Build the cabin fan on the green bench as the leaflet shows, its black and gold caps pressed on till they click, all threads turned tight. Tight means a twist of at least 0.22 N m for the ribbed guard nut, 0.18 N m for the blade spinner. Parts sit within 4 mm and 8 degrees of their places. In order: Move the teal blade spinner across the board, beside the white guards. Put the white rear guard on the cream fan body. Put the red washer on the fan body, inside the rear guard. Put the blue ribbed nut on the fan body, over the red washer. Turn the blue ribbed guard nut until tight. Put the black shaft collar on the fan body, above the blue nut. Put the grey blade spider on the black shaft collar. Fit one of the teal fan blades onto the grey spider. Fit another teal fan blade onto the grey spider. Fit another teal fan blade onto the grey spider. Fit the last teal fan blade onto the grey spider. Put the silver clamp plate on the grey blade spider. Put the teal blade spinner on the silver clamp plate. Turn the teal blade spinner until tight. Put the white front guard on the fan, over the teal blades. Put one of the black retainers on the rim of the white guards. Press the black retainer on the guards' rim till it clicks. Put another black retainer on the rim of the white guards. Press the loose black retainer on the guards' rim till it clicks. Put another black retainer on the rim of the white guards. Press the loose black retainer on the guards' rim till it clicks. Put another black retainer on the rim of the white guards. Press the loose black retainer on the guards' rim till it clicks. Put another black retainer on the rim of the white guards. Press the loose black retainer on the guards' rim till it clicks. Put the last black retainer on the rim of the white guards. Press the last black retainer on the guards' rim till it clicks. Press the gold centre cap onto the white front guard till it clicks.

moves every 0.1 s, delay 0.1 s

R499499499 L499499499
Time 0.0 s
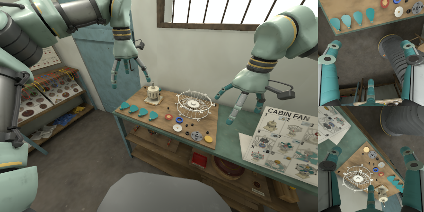C540 R569563328500600500401500512142t500418647i571541647m429541647e620523283 L466549360500600500599500488142t500582647i571459647m429459647e415506313

B503502496
B509506486
R499499500 B518512473
L499501502 B527518460
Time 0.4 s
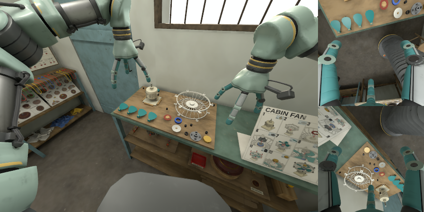C539 R569563328500600500401500512142t500418647i571541647m429541647e619523285 L466549361500600500599500488142t500582647i571459647m429459647e415506315

B536523449
B542527439
B547530432
B550531428
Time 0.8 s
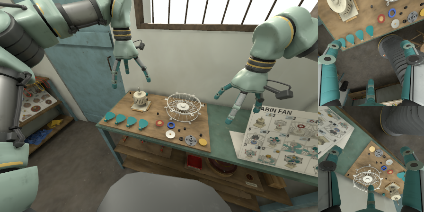C540 R569563328500600500401500512142t500418647i571541647m429541647e620523283 L466549361500600500599500488142t500582647i571459647m429459647e416506313

B551532426
B550531427
B548530431
B544527437
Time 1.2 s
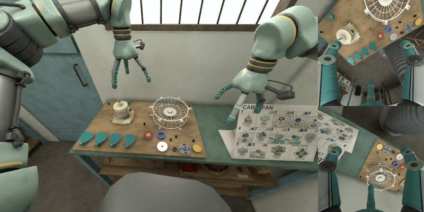C540 R569563328500600500401500512142t500418647i571541647m429541647e621523283 L466549360500600500599500488142t500582647i571459647m429459647e416506312

B537524445
B529519457
B521514469
B512508483
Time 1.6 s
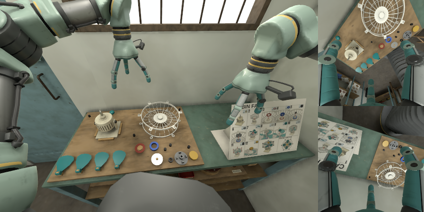C540 R569563327500600500401500512142t500418647i571541647m429541647e621523281 L466549359500600500599500488142t500582647i571459647m429459647e416506311

hold
hold
hold
L500500500
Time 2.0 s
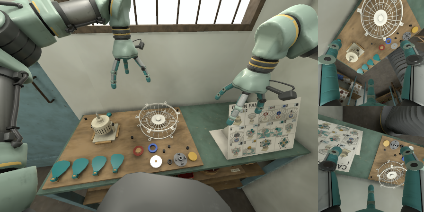C540 R569563327500600500401500512142t500418647i571541647m429541647e620523283 L466549360500600500599500488142t500582647i571459647m429459647e415506313

hold
hold
hold
hold
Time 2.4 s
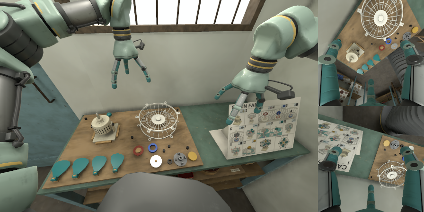C540 R569563328500600500401500512142t500418647i571541647m429541647e620523283 L466549360500600500599500488142t500582647i571459647m429459647e416506312

hold
hold
hold
hold
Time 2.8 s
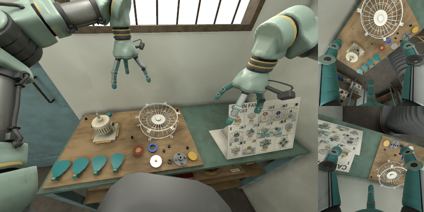C540 R569563328500600500401500512142t500418647i571541647m429541647e620523283 L466549360500600500599500488142t500582647i571459647m429459647e415506313

L489509505500488500500t500492500i493504500m507504500
L478519510500474500500t500488500i489506500m511506500
L469530514499461500500t500489500i490506500m510506500
L467534516499453500500t500491500i491505500m509505500
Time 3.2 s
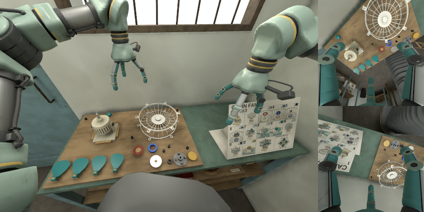C540 R569563328500600500401500512142t500418647i571541647m429541647e620523283 L460554363500600499599500512125t500571647i561465647m439465647e412510313

L468536516499449500500t500494500i490506500m510506500
L470535515499448500500t500495500i490506500m510506500
L472533514499448500500t500495500i491505500m509505500
L472532513499448500500t500493500i490506500m510506500
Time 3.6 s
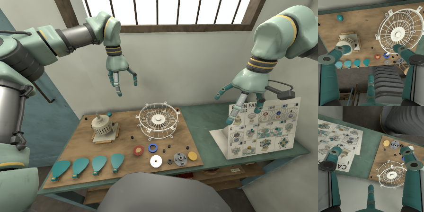C540 R569563328500600500401500512142t500418647i571541647m429541647e620523283 L451565368501600498580501560106t500565647i551470647m449470647e407517315

L473531512499447500500t500492500i490506500m510506500
L474531512500447499500t500492500i490506500m510506500
L474531512500447499500t500492500i496502500m504502500
L474532512500448499500t500492500i496502500m504502500
